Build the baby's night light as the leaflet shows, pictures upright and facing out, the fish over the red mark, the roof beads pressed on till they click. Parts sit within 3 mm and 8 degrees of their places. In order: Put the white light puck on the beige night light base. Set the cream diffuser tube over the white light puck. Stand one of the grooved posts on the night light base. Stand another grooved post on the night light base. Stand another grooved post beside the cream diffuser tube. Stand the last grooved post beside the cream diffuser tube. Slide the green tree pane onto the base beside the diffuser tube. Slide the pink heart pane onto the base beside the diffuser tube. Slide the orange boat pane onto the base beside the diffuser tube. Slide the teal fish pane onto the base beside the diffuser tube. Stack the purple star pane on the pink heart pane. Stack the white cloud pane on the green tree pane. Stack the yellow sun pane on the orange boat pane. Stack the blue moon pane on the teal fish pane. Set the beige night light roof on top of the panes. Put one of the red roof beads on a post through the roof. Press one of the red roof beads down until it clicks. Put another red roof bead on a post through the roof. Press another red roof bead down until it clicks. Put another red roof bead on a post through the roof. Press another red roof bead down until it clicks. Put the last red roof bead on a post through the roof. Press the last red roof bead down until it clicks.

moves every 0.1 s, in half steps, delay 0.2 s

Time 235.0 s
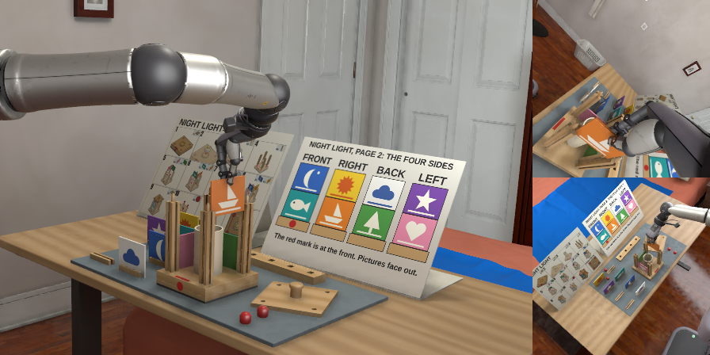C511 R485572604497600504439495579000t512532605i520543606m505545605r492536548e460519527

R498498502502498502500
R498498502502494502500
hold
R498498500500498500500
hold
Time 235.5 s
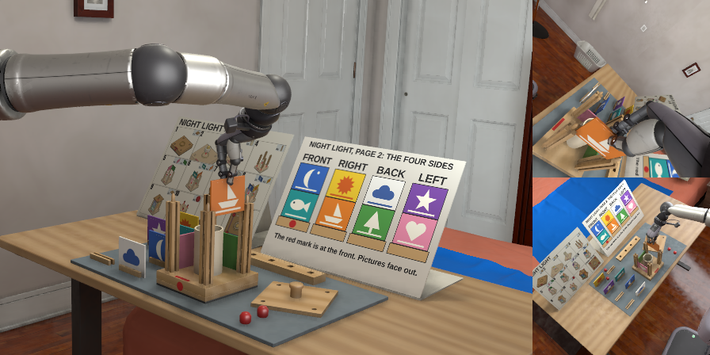C511 R485572605495600504438494578000t512532604i520543606m505545605r492536548e460519527

hold
hold
R496500499500498500500
R496500499502496502500
hold
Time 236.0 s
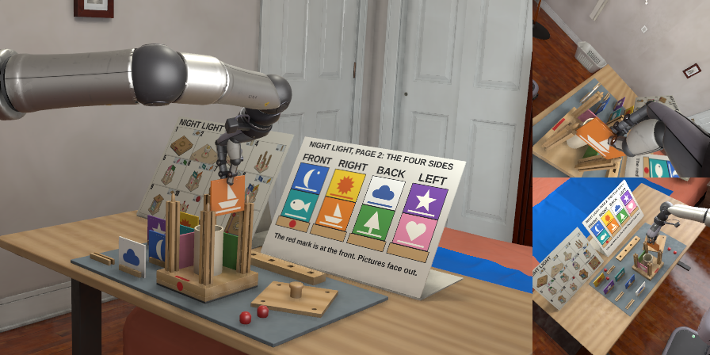C511 R485572604495600504437494578000t512532604i520543606m505545605r492536548e460519528

hold
R498498500
hold
hold
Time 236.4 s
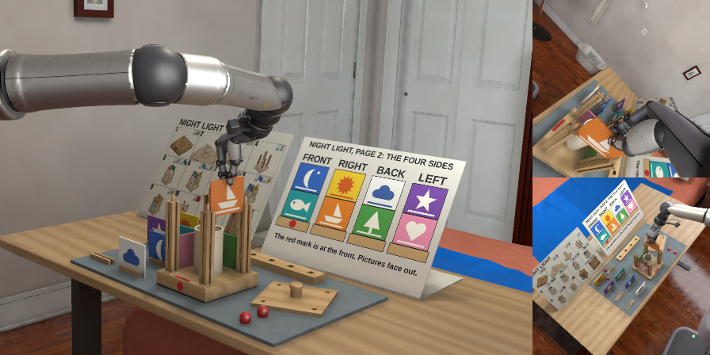C511 R485572604494600505436492577000t512532604i520543606m505545605r492536548e461519528

R498516500498500500500
R498536500t502508498
R498556500500500502500e503524508
R500564500505500505500
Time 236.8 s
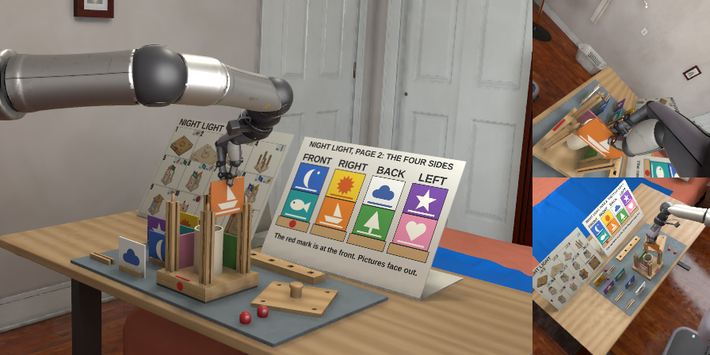C511 R485574604494600504436493577000t512532605i520543606m505545605r492536548e461520529

R500566498514500512500
R501564496524500519500
R501562494529500522500
R503560494531500524500
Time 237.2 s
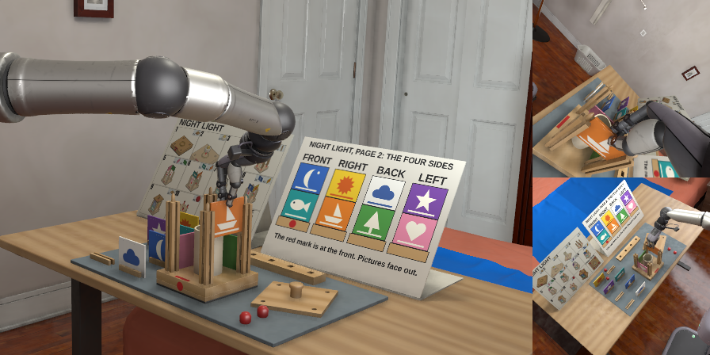C511 R485583604490599509437487576000t512532605i520543606m505545605r492536548e461523530

R503560494531500524500
R503562494529500522500
R501562496522502517500
R498556498
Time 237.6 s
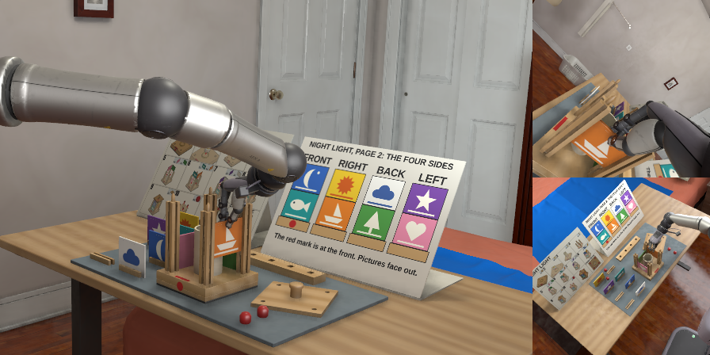C511 R485593604476594525440465572001t512532605i520544606m505546605r492536548e461531532

R498544500
R496530499502500500500
R496516499
hold
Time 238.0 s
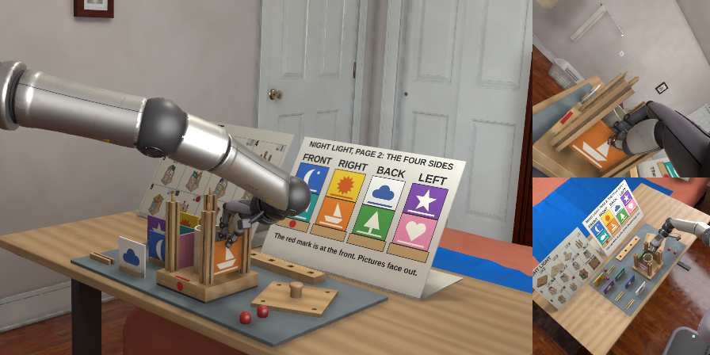C511 R485602604471590532443457570001t512532605i520544606m505546605r492536548e460539538

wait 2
R498498502t502506498i500498499m500496498
R498496500t501502500i500499500m500499500
Rt500499500i500501500m500501500
R500494498t500498500i500502501m500502500
R501494496t500497500i500504501m500503500
R503490496t500496500i500507501m500505500
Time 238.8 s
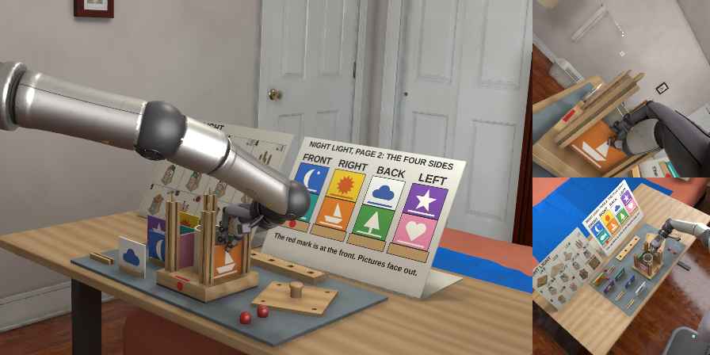C511 R485604604471590532442457569003t512530605i521545606m505547605r492536548e460540539

R501478496t500492500i500512499m500510500r500499503
R498460498t500494499i499510499m500508500r500499504
R498436498i499506499m500504500r500499505
R496414501i500501499r500499505
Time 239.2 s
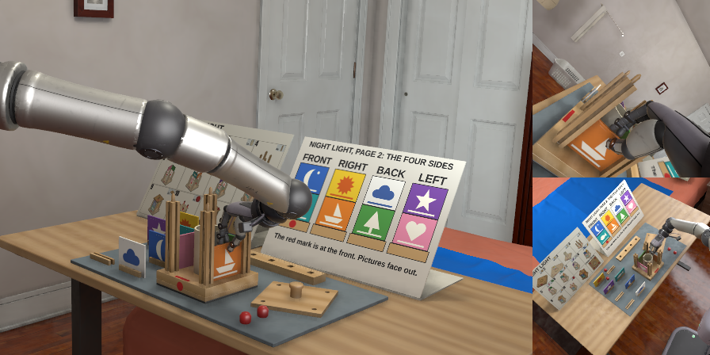C511 R486602603471590532443457569014t512526605i520551607m506553605r492535548e460540538

R492388513498508500500t501500500m500499500
R483374532496518497500
R469380566491538493500
R452400598485554490500
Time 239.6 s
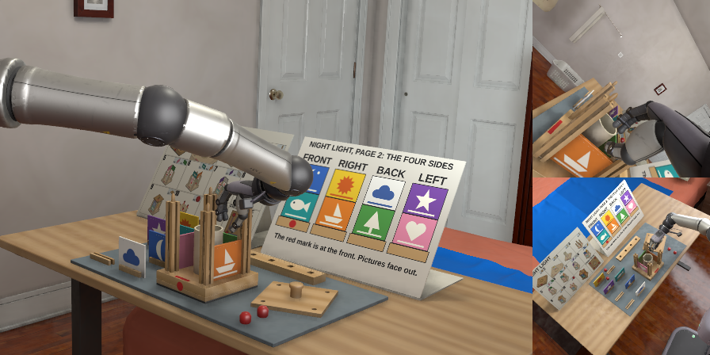C511 R486590604471590532443457570022t512522604i520556605m506557605r492534555e461533532

R440434625481570489500e497456481
R437462639479578491500e500454518
R439486635481578493500e500436559
R440500629482572496500
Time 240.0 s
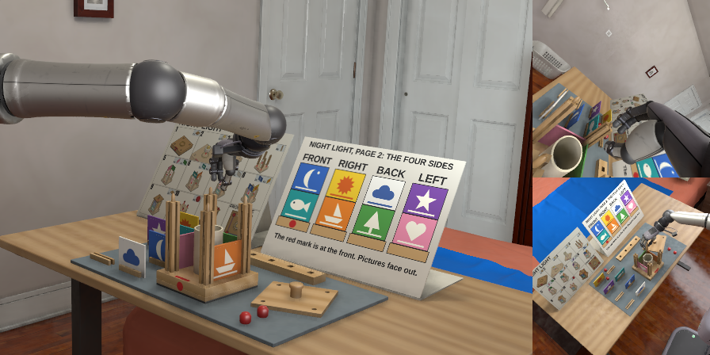C511 R480574617484594530462466586021t513522604i520556605m506556605r492534555e460524524

R448512614484566498500
R457522593484560498500
R467530576484556498500
R477536565484554498500
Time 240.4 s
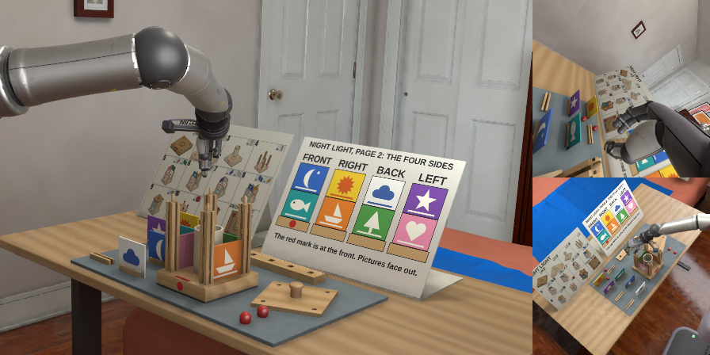C511 R470574640498598520504480598021t513522604i520556605m506556605r492534555e457504545

R483554562484558500500
R485578565484564502500
R484604560483564504500
R483620550485558504500
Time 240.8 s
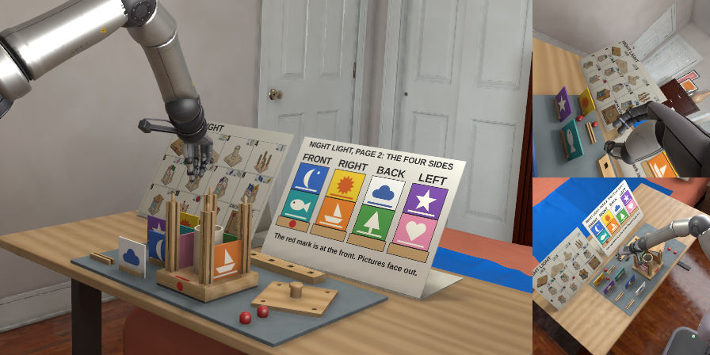C511 R465582650502599510535490593021t513522604i520556605m506556605r492534555e434491577

R485616532489548505500
R487596518491534505500
R491566507495522503500
hold
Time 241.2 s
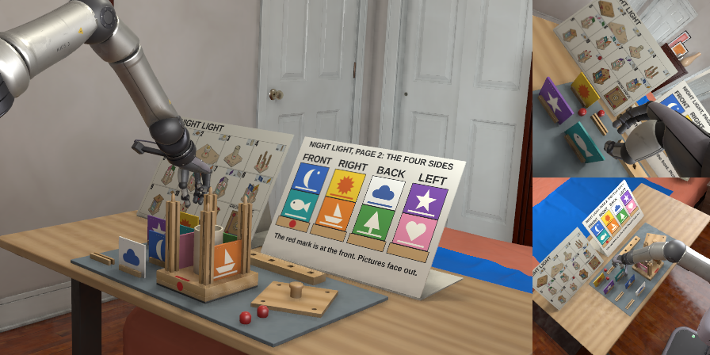C511 R464598657501600502560498580021t513522604i520556605m506556605r492534555e421502593

hold
hold
R498500500
hold
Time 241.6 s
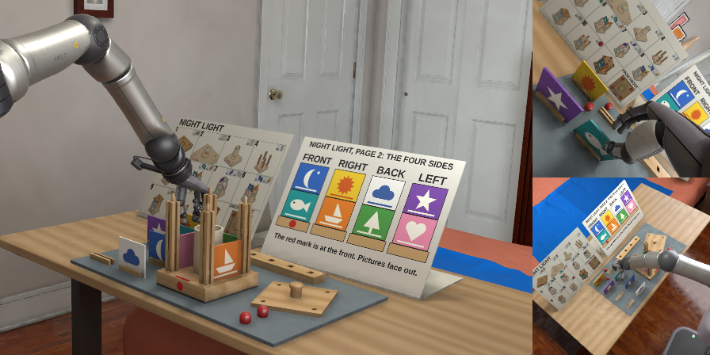C511 R463607658499600500568500574021t513522604i520556605m506556605r492534555e418509598

R498502500t500504500i500496500m500496500
R496510499i500495500m500495500
R496520497t500504500i500495500m500495500
R496526497t500504500i500495500m500495500
